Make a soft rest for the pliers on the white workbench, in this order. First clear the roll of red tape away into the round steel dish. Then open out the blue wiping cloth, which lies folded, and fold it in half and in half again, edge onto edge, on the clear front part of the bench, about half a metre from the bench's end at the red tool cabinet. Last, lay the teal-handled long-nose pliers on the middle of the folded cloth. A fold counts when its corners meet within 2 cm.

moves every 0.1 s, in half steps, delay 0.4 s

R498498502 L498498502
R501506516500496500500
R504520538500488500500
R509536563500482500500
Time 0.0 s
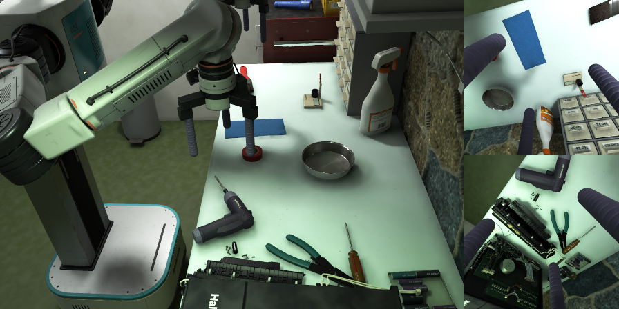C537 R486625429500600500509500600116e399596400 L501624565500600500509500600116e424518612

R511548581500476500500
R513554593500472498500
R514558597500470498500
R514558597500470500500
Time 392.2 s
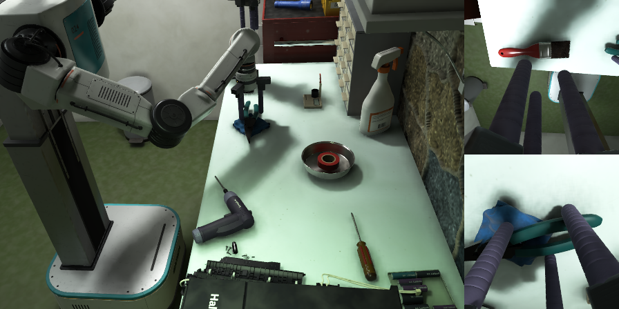C537 R500692564500600500454500589071e446645484 L507644629500600500522500402041e425580684

hold
hold
R498496498500500500511
R498496498500500500525
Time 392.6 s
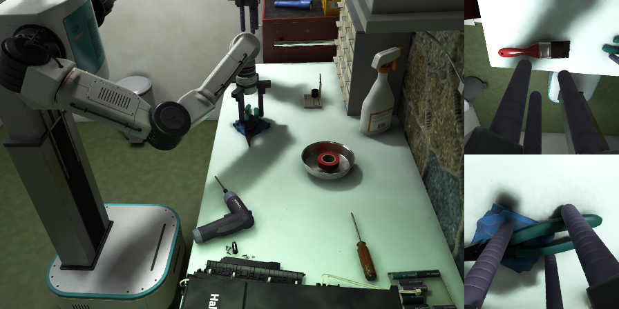C537 R500695565500600500454500589071e445646484 L507644629500600500522500402041e425580684

R498494498
R498492498500500500528
R498492498
R500490498
R500474498
R497454496
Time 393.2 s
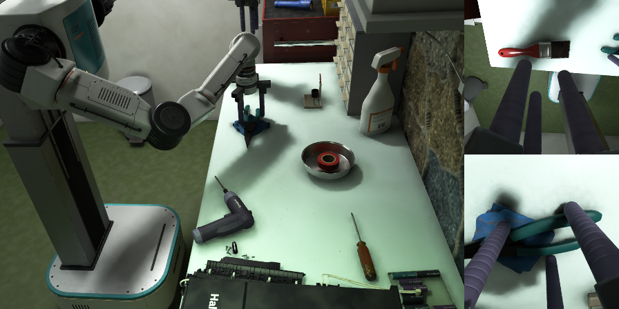C537 R500694565500600500454500589099e446646484 L507644629500600500522500402041e425580684

R495440493
R496436487
R493436469
R487440447
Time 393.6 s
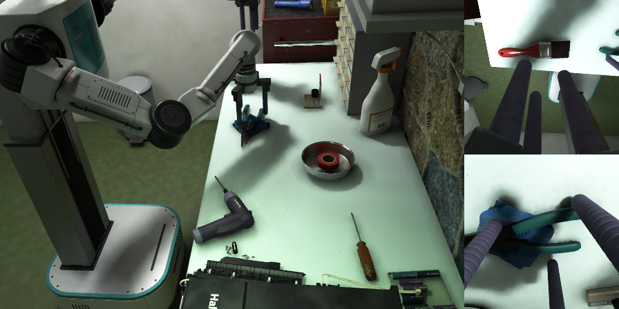C537 R500690564500600500454500589100e447643483 L507644629500600500522500402041e425580684

R484446428
R482454414
R481458408
R479458408
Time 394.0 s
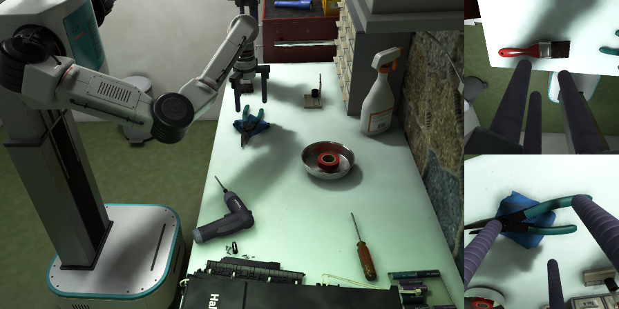C537 R499677560500600500454500589100e450636476 L507644629500600500522500402041e425580684

R481458410
R481458410
R481460412
R483464420
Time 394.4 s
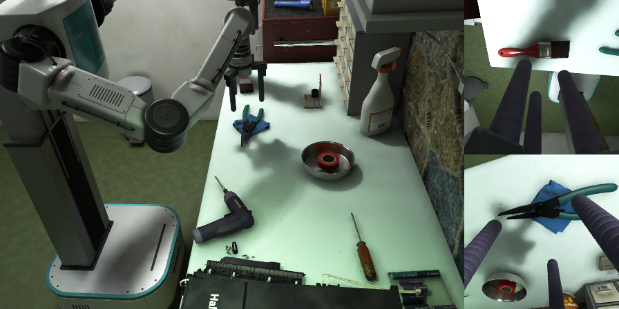C537 R496667541500600500454500589100e448632458 L507644629500600500522500402041e425580684

R486474439
R489482459
R494490479 L498498500
hold
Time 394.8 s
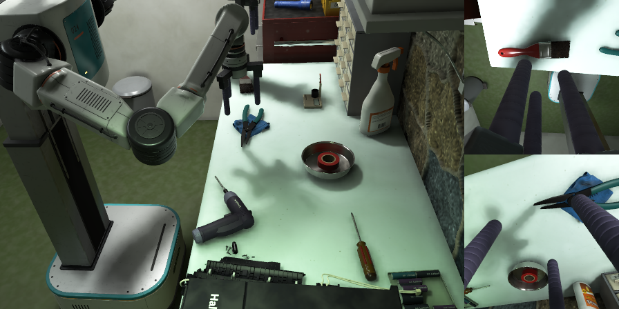C537 R492658522500600500454500589100e442626442 L507644629500600500522500402041e425580684

hold
hold
hold
hold
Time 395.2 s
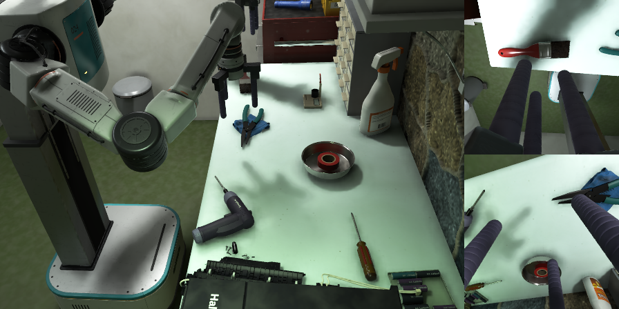C537 R491655515500600500454500589100e440625438 L507644629500600500522500402041e425580684

hold
R498500498
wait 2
R497498496
hold
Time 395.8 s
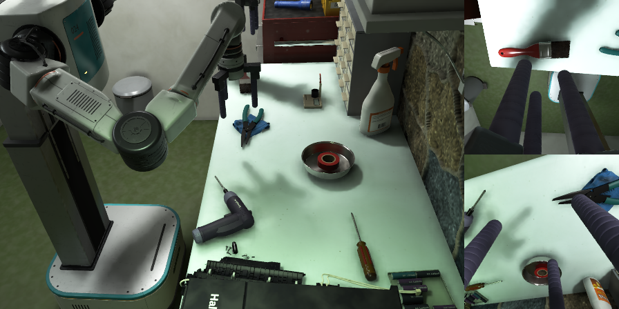C537 R491655515500600500454500589100e440625438 L507644629500600500522500402041e425580684

R497496484
R495496460
R493494432
R492492414
R492490406
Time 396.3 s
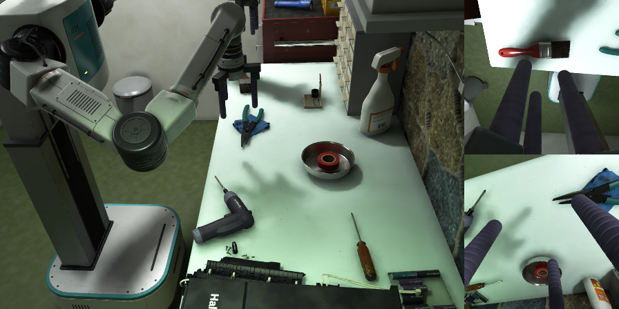C537 R491655515500600500454500589100e440624437 L507644629500600500522500402041e425580684

R492490404
R492492404
R491492408
R491494420
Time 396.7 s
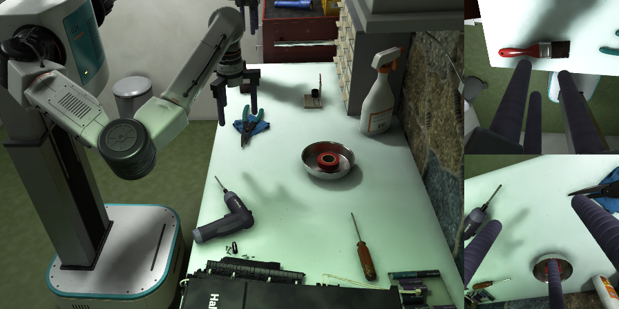C537 R489654499500600500454500589100e431623425 L507644629500600500522500402041e425580684

R494494440e469484473
R496496464e483484485
hold
hold
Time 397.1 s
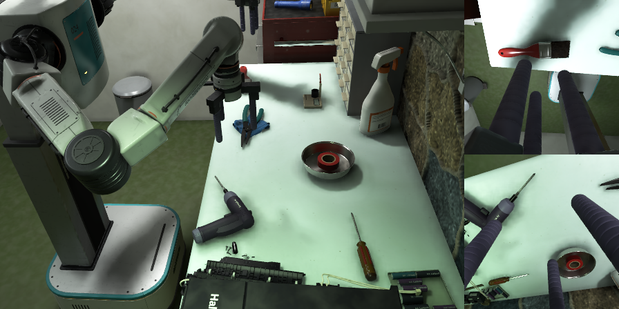C537 R488652479500600500454500589100e420620414 L507644629500600500522500402041e425580684

R498498500
hold
hold
hold
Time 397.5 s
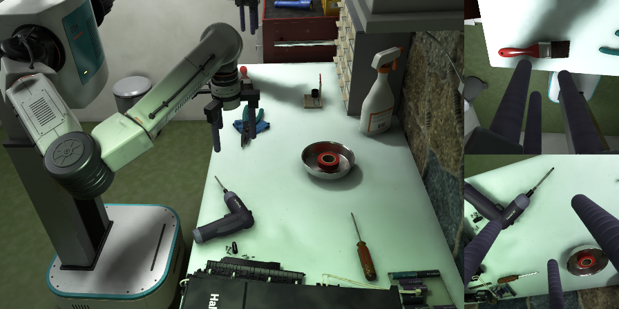C537 R488652473500600500454500589100e417618411 L507644629500600500522500402041e425580684

hold
hold
hold
hold
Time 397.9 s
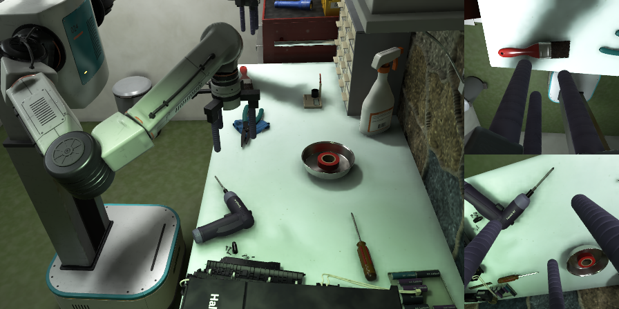C537 R488652472500600500454500589100e417618411 L507644629500600500522500402041e425580684

hold
hold
hold
hold
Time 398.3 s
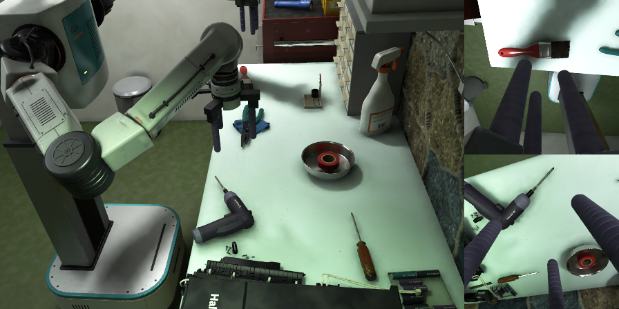C537 R488652473500600500454500589100e417618411 L507644629500600500522500402041e425580684

done
